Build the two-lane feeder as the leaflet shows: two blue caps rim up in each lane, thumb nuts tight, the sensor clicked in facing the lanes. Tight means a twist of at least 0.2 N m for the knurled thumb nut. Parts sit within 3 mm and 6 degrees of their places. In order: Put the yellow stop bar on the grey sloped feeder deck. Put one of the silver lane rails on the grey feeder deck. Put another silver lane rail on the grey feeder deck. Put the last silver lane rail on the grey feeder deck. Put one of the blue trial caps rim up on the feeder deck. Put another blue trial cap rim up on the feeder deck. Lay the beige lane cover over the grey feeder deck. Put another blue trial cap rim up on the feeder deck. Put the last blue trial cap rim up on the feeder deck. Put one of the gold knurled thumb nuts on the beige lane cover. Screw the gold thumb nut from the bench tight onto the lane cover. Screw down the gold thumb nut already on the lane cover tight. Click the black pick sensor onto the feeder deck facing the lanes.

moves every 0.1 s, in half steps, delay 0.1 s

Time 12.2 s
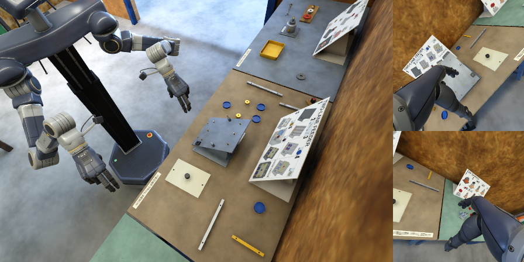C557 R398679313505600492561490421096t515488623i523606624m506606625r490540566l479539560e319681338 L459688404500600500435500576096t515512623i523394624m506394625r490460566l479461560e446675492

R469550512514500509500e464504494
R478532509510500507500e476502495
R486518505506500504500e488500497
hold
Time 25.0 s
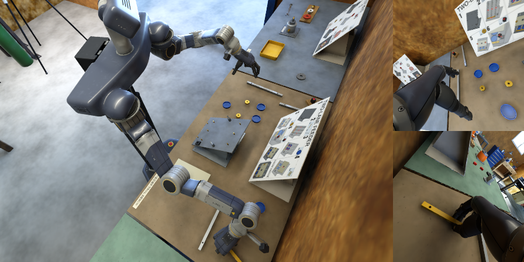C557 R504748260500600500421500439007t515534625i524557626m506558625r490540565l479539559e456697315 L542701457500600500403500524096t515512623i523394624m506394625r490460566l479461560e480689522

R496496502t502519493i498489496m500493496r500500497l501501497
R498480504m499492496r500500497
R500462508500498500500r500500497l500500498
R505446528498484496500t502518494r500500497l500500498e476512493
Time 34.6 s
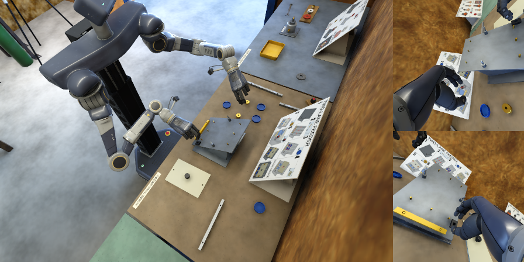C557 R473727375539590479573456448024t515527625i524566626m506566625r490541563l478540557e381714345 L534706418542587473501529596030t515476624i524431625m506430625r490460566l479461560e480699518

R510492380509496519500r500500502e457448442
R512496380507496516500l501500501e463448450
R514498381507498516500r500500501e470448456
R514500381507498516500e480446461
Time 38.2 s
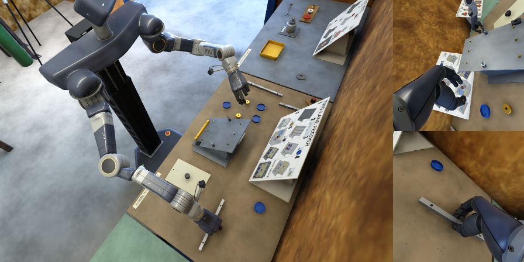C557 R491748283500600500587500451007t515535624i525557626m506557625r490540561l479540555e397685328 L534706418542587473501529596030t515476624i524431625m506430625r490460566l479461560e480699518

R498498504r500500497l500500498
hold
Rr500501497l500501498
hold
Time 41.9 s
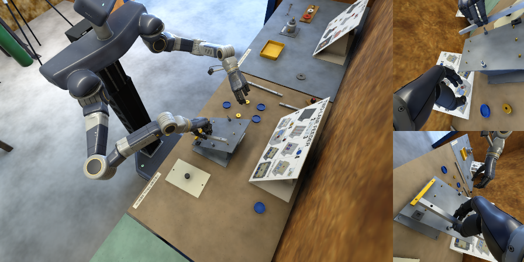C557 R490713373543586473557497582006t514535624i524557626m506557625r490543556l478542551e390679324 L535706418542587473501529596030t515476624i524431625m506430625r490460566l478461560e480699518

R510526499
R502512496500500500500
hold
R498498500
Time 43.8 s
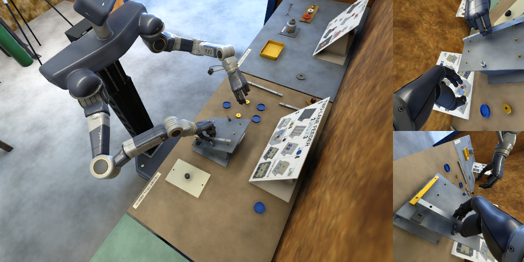C557 R493719372544586475557495582006t514535624i525556626m506558625r490543556l478542551e390683325 L534706418542587473501529596030t515476624i524431625m506430625r490460566l478461560e480699518

R502508498
R504510498500500500500
R504508498
R500504500
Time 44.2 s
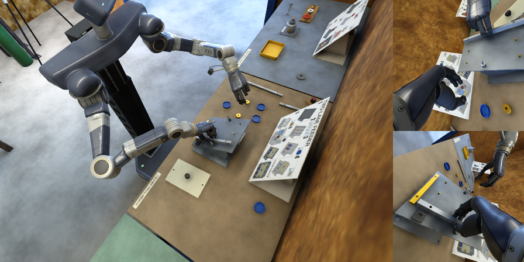C557 R494721372544586474558495582006t514535624i525556626m506558625r490543556l478542551e391684325 L534706418542587473501529596030t515476624i524431625m506430625r490460566l478461560e480699518

hold
hold
R498502500 L499500520t500497500i500503500m500503500
R500504498t502513496i498493498m499494497 L502506542502500502500t501492498i500503499m500504499r500500499
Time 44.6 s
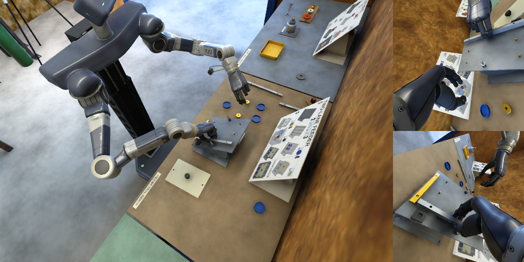C557 R494722372545586474557495582006t514535624i525556626m506558625r490543556l478542551e390684325 L534706419542587473501529596030t515476624i524431625m506430625r490460566l479461560e479700519

Rt501505499i499498499m500498499 L508514573506500508500t500497500i500503500m500503500r501500500
Rt500499500i500501500m500501500 L515524595509500515500t500491498i500504499m500504499r500500499l500500499e474492539
Rt500498500i500502500m500502500 L520530609511502517500t499502501i500500501m500500501r500500501l501500500e476488539
R496494502t500497500i500503500m500503500 L520532615511502517500e480488533
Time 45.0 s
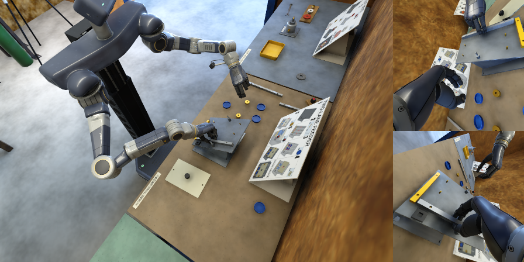C557 R494722371545586474557495582010t514533625i524558626m506559626r490543556l478542551e390685325 L537711436536591478499524597018t515468623i524435625m506435625r490460565l478461559e473699526

R488480505t500496500i500504500m500504500 L522532615511502517500e484484529
R479464509500502500500t500497500i500505500m500503500r500499502l500499501 L522532615513502519500m500499500
R472452503504508498500t501492500i500510500m500508500r500498506l501497503 L524532615513502519500
R467446488508516496500t501494500r500499505l501498505e469488488 L524534613513502519500
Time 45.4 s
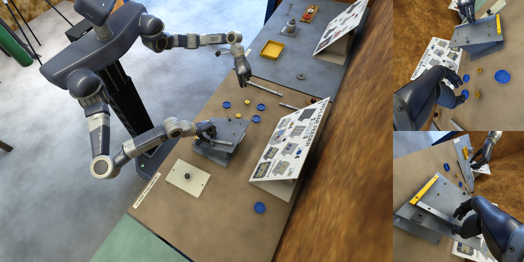C557 R492717373544586474558494581018t514529625i524563626m506563626r490542557l478541551e388683324 L542718462523596485498516599024t515472624i524433626m506434626r490460566l479461560e470696532

R464444456514528493500r500499503e446494489 L524532613513502517500
R466446428519538491500r500500502 L524532611513502517500
R473460408519540491500r500500502l500501503 L526532610513500517500
R485478403519538491500r500500502 L525532603511500517500e534458498
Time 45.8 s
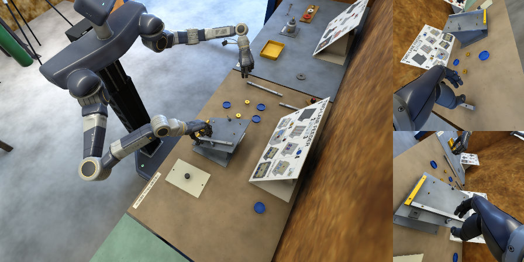C557 R485706364544586474572484567030t515524625i524570626m506569626r490541561l478539556e379682323 L547725484512599492498508600024t515472624i524433626m506433626r490460566l479461560e472691534

R497496414517534491500r500500502l500500502 L521528589509502513500
R504504430512526493500r500500502l500500501 L516524573507502510500
R507510452506516496500r500500502 L511520551506500506500
R504512470502508498500r500500502l501500501 L506514532
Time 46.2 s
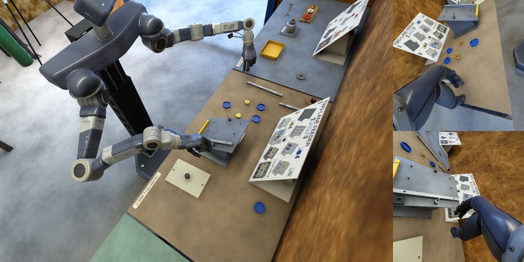C557 R485705344542587474585471543030t515524625i524570626m506569626r490541564l478540558e369689325 L552732505500600499499501600024t515472624i524433626m506433626r490460566l479461560e480683531

R501508486 L501506516
R498502496500502500500
Rl500499501
hold
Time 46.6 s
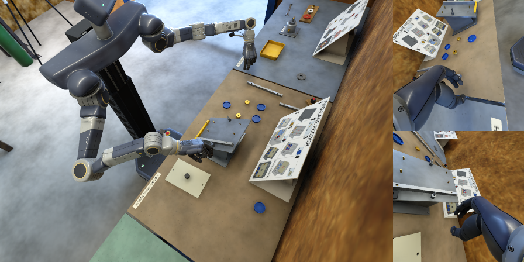C557 R485706342542587473586471541030t515524625i524570626m506569626r490541566l479540559e369689325 L553734508500600500499500600024t515472624i524433626m506433626r490460566l479461560e481682531

B500501499
B503505493
B509513480
B515523465
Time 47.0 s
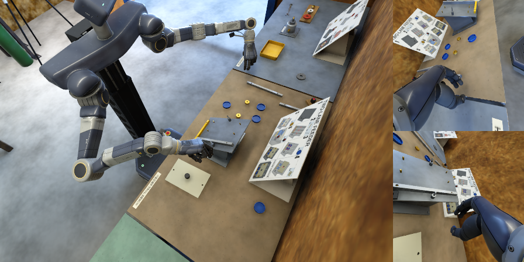C557 R484706341542587473587471540030t515524625i524570626m506569626r490541566l478539560e369689327 L555733506500600500500500600024t515472624i524433626m506433626r490460566l479461560e485682529

B521532452
B526539442
B530543435
B533546430
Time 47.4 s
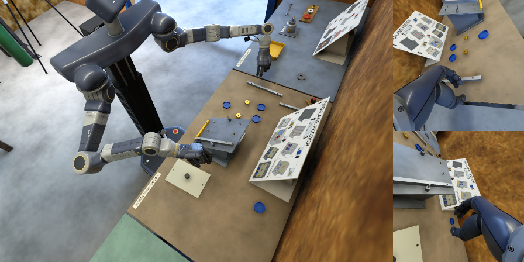C557 R484706334538587468591471528030t515524625i524570626m506569626r490541566l478539560e367689335 L575734489500600500513500599024t515472624i524433626m506433626r490460566l479461560e507682522

B534547427
B533546428
B530543433
B527539440
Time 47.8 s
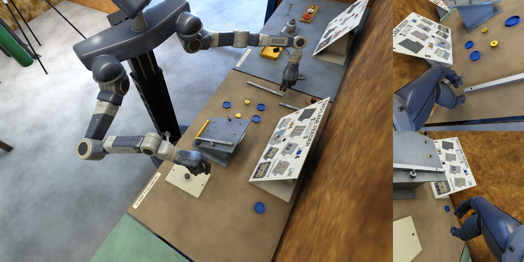C557 R481706324530587460595471508030t515524625i524570626m506569626r490541566l478539560e366689350 L603734456500600500534500594024t515472624i524433626m506433626r490460566l479461560e543682502

B522533450
B516525462
B510516476
hold
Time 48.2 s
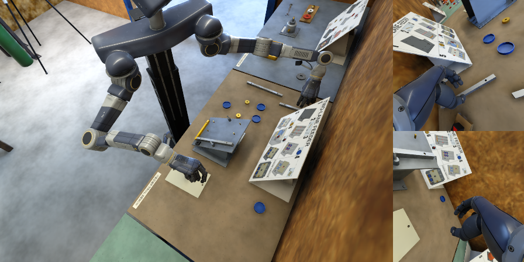C557 R477706317523587456595471492030t515524625i524570626m506569626r490541566l478539560e367689362 L619734427500600500549500587024t515472624i524433626m506433626r490460566l479461560e568682482

hold
hold
hold
hold
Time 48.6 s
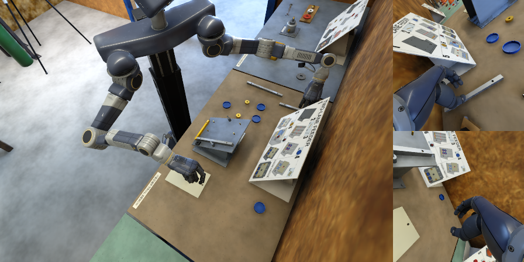C557 R475706317523587456595471491030t515524625i524570626m506569626r490541566l478539560e368689362 L618733426500600500550500587024t515472624i524433626m506433626r490460566l479461560e568682482

hold
hold
hold
hold
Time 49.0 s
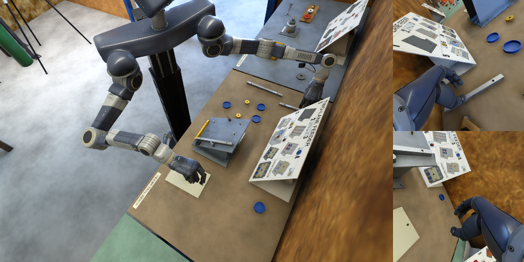C557 R476706317522587456595471491030t515524625i524570626m506569626r490541566l478539560e368689362 L619734425500600500550500587024t515472624i524433626m506433626r490460566l479461560e568682482

hold
L500508504
L500518508500498500500
L500522506
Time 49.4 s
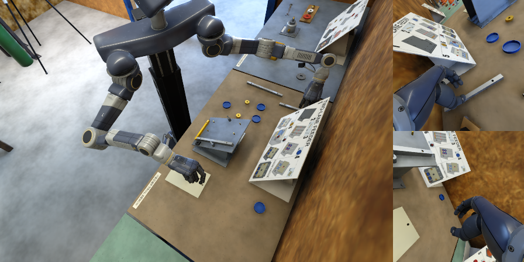C557 R476706317522587456595471491030t515524625i524570626m506569626r490541566l478539560e368689362 L619735426500600500550500587024t515472624i524433626m506433626r490460566l479461560e568683482

L498520504
hold
L498502502
L498498502
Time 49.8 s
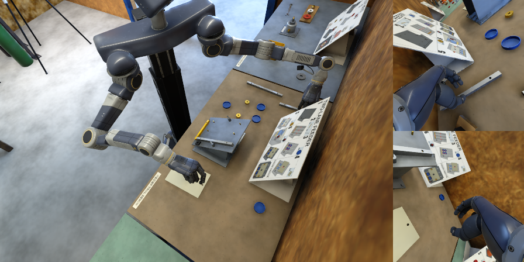C557 R476706317522587456595471491030t515524625i524570626m506569626r490541566l478539560e368689362 L619739427500600500549500587024t515472624i524433626m506433626r490460566l479461560e568684481

hold
L498502502
L498518502
L496534500t500495500i500505500m500505500
L496538500i500506500
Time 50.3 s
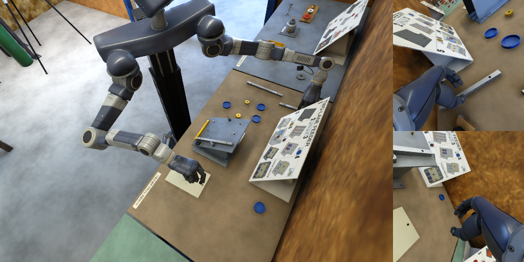C557 R476706317522587456595471491030t515524625i524570626m506569626r490541566l478539560e368689362 L619742427500600500549500587024t515472624i524434626m506433626r490460566l479461560e567686480

L498530502t500495500i500506500m500506500
L498516502t500495500i500507500m500506500
Lt500495500i500506500m500506500
Lt501500500i500507500m500506500
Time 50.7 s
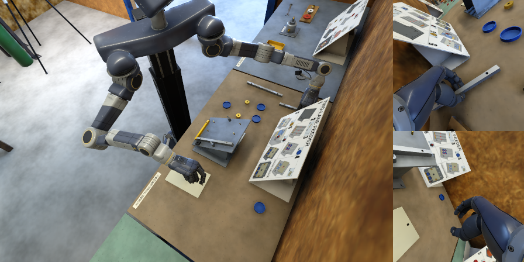C557 R476706317522587456595471491030t515524625i524570626m506569626r490541566l478539560e368689362 L619748427500600500549500587010t515466625i524441626m506441626r490460566l479461560e567687479

Lt501496499i499504499m500502499r500500499
Lt501489496i499506497m500504497r500500498l500500498
Lt502481493i498507496m500505496r500500497
Lt502480493i498508496m500507496r500500497l500500497
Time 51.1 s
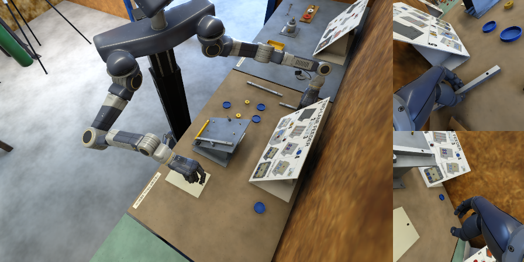C557 R476706317522587456595471491030t515524625i524570626m506569626r490541566l478539560e368689362 L619748427500600500549500587008t515466624i524444626m506443625r490460565l479461559e567687479

Lt502482494i498509497r500500497
Lr500500497l501500497
Lr500500497
L498496500i498510496r500500497l501499498
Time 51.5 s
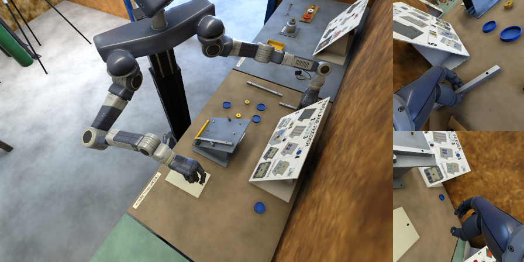C557 R476706317522587456595471491030t515524625i524570626m506569626r490541566l478539560e368689362 L619748427500600500549500587007t515465624i524443626m507443625r490460561l479461555e567687479

L498494500r500500497l500500498
hold
Lr500499498l500500498
hold
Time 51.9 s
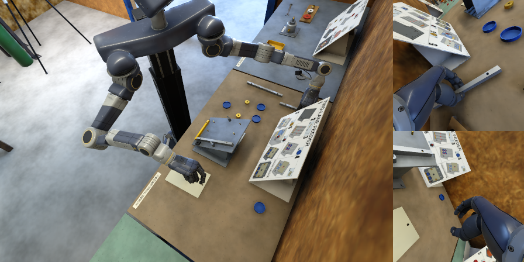C557 R476706317522587456595471491030t515524625i524570626m506569626r490541566l478539560e368689362 L619747427500600500549500587007t515465624i524443626m507443625r491460558l479460553e567687479

hold
L496478502r499499499l500499499
L496456502
L492430500e505478522
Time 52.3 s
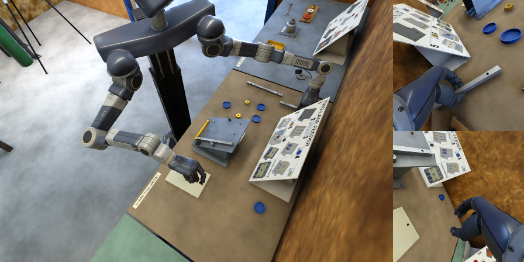C557 R476706317522587456595471491030t515524625i524570626m506569626r490541566l478539560e368689362 L619743427500600500549500587007t515465624i524443626m507443625r490459557l479459551e567686480

L482412499498502500500r500499499l500499500e502474530
L468396498498504500500e498476536
L454390498496506500500e494480540
L438394495496506498500e490488542
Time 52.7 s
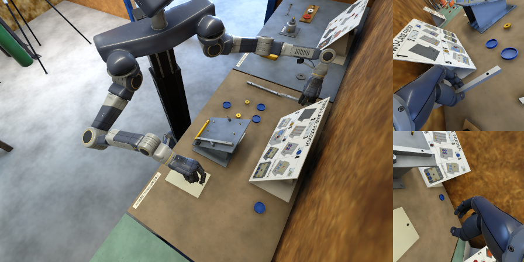C557 R476706317522587456595471491030t515524625i524570626m506569626r490541566l478539560e368689362 L615725426501600499551501586007t515465624i524443626m507443625r490458556l478459551e567682486

L426402494494506498500e488492539
L416410494494508500500e486494537
L406418491494508500500e486498531
L400426489494508500500e487500527
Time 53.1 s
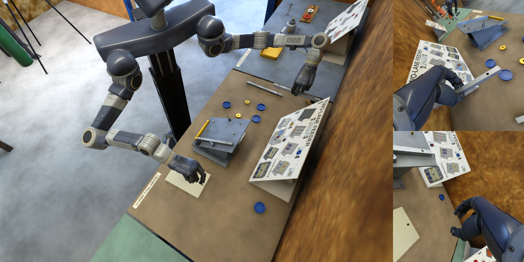C557 R476706317522587456595471491030t515524625i524570626m506569626r490541566l478539560e368689362 L596702424503600494556503583007t515465624i524444626m507443625r490458556l478458551e563680498

L394434488494510500500e487504521
L391442484492510500500e489506515
L389452480492510500500e491506512
L387462474492510500500e498506498
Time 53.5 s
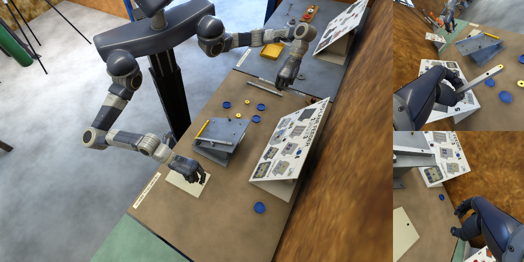C557 R476706317522587456595471491030t515524625i524570626m506569626r490541566l478539560e368689362 L576691422504599490561506579007t515465624i524444626m507443625r490458556l478458551e561681501

L386472466492512498500e503510490
L384484458490514497500e507510482
L384494454490514497500e509510474
L388506450490514497500e514512465
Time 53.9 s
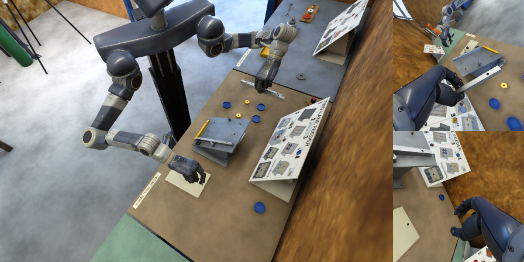C557 R476706317522587456595471491030t515524625i524570626m506569626r490541566l478539560e368689362 L548686413506598483569508572007t515465624i524444626m507443625r490458556l478458551e562682499

L391514446490514497500e518512455
L395524442488514495500e517514443
L399532441488516493500e517514435
L399536439488518493500e520514427
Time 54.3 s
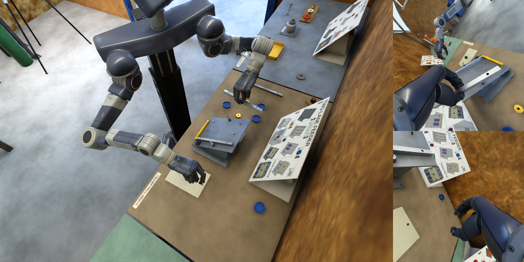C557 R476706317522587456595471491030t515524625i524570626m506569626r490541566l478539560e368689362 L525691400508597476577510563007t515465624i524444626m507443625r490458556l478458551e566685487

L401536439486518493500e516512417
L405536439486518491500e513510409
L409536443486518491500e507508406
L420530452488514493500e500506416
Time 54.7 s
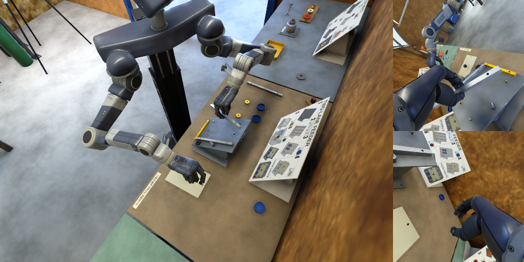C557 R476706316522587456595471491030t515524625i524570626m506569626r490541566l478539560e368689362 L505700387510594467585509551007t515465624i524444626m507443625r490458556l478458551e569686468

L436524461492510496500e496506428
L455516472e495506446
L473510481496502500500e494504464
L486504491
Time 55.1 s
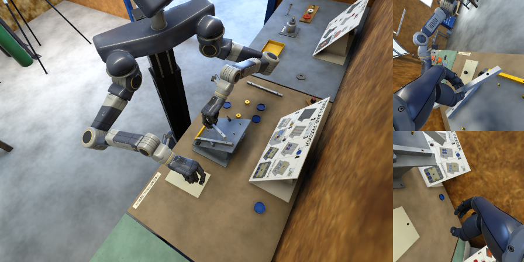C557 R476706316522587456595471491030t515524625i524570626m506569626r490541566l478539560e368689362 L495704380510592463588509547007t515465624i524444626m507443625r490458556l478458551e568687456

hold
Lt503483494i498509497r500499499
hold
hold
